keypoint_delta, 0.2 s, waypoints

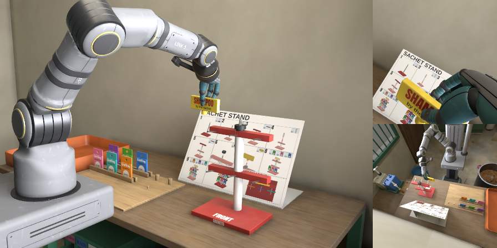R 58 140 1081, -19 91 36, 62 -18 77, 7, tips 13 29 104, 17 50 105, 3 48 106. Base. Camera 481, 0 19 98, 100 -1 0

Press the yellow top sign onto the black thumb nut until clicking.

R562486472505498504496501494t500514495i500492497m501494497 B500500500
